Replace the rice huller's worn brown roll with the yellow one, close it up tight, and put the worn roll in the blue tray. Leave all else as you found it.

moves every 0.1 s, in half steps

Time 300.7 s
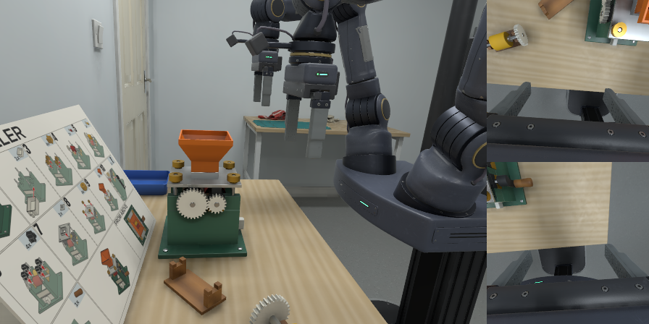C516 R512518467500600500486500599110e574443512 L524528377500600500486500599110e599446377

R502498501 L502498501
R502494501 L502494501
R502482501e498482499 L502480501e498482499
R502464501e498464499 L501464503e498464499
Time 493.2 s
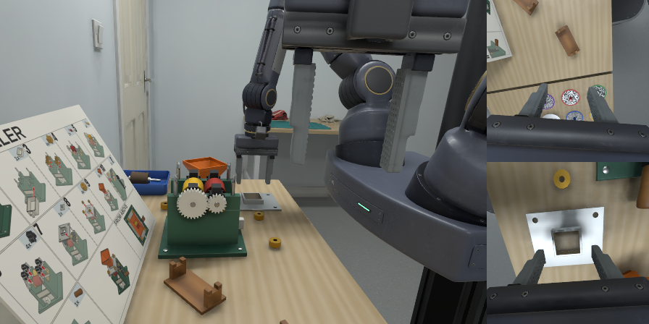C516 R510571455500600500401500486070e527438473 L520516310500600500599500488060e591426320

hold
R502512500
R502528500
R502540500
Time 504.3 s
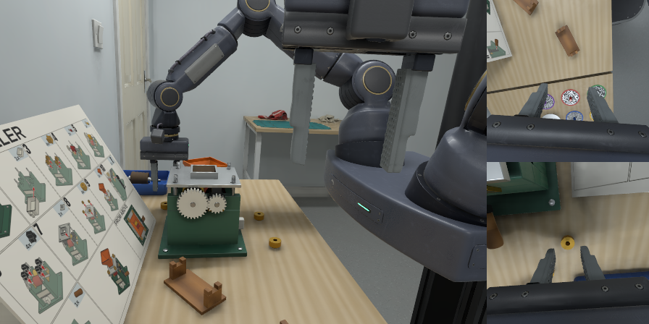C516 R454573437500600500401500486037e505462467 L520516310500600500599500488060e591426320

hold
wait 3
R502512500
R502528500
R502540500
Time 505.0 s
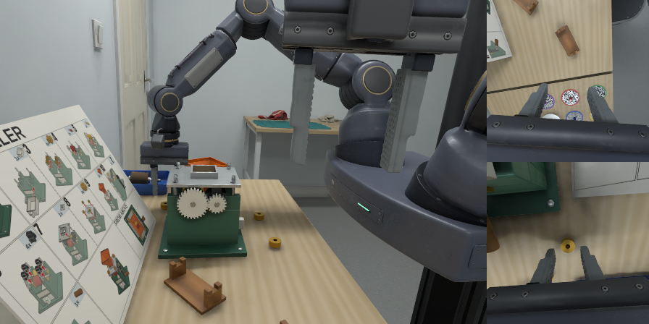C516 R455577437500600500401500486037e504463466 L520516310500600500599500488060e591426320

R502544500
R502538500
R502530500
R502516500
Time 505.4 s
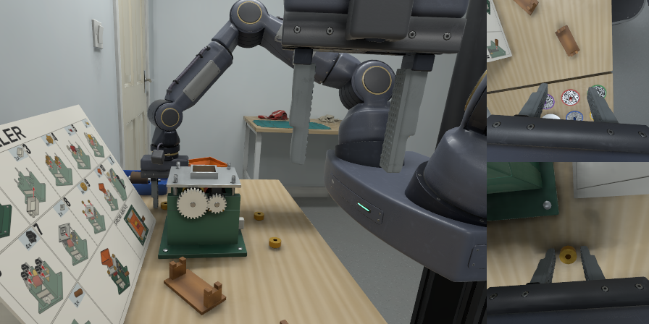C516 R455585437500600500401500486037e501469465 L520516310500600500599500488060e591426320

hold
hold
R502498502500500500474
hold
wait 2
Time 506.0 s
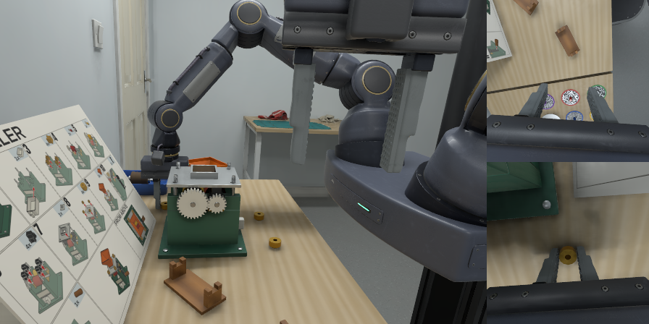C516 R455585437500600500401500486025e501469465 L520516310500600500599500488060e591426320

hold
hold
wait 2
R502486500500494500500
R502468500500488500500
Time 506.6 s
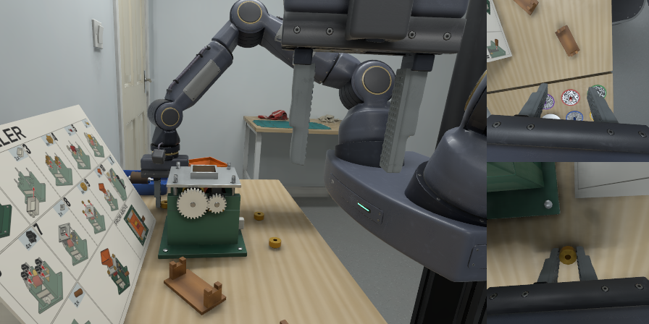C516 R455583437500600500401500483025e501468465 L520516310500600500599500488060e591426320

R502448498500480502500
R504434492500474500500
R509428480500470500500
R513424470500468500500
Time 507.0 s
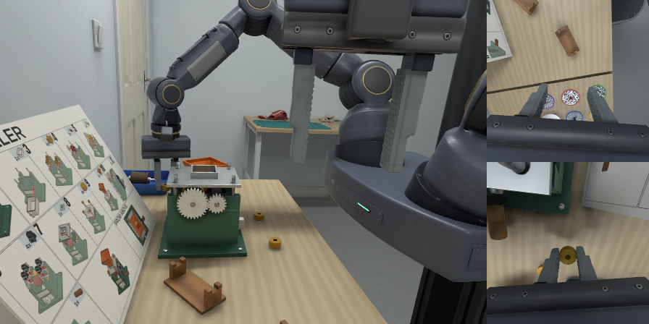C516 R455571435500600500406500466025e505461467 L520516310500600500599500488060e591426320

R515420465500466500500
R515418463500464500500
R515424463500464498500
R515426459500464498500
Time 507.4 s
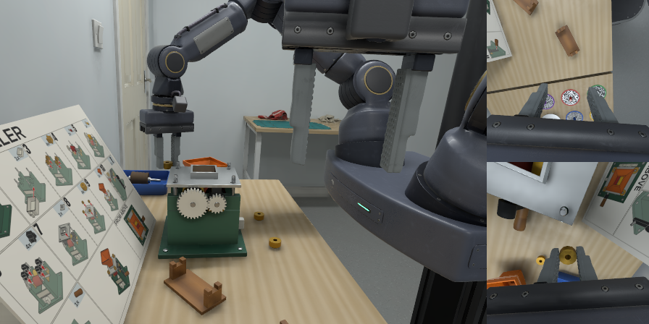C516 R458553426500600500420500440025e511453467 L520516310500600500599500488060e591426320

R518438451500464500500
R522450443500464500500
R526468433500464500500
R527482425500464500500
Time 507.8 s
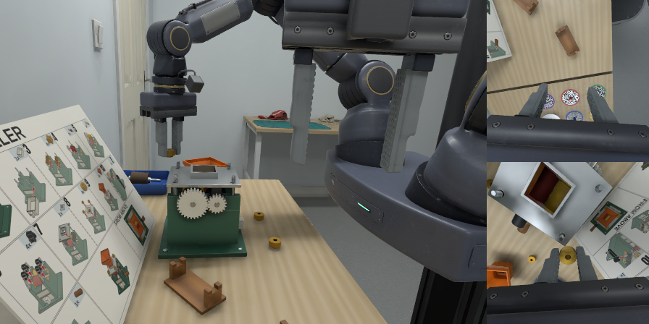C516 R463544413500600500438500421025e513449463 L520516310500600500599500488060e591426320

R531492417500464500500
R531498417498466500500
R529498425498468500500
R526500435500472500500
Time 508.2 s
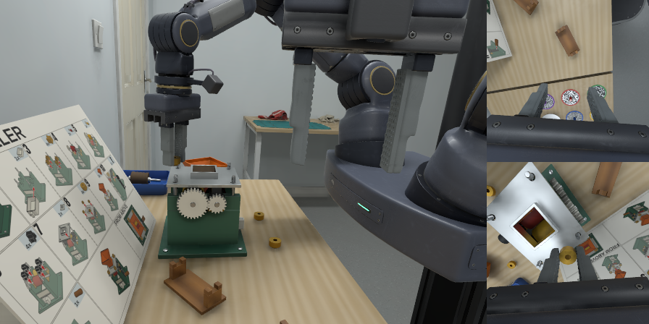C516 R469543396500600500460500408025e511451455 L520516310500600500599500488060e591426320

R516504457500480500500
R509508480498488500500
R504506494498494500500
hold
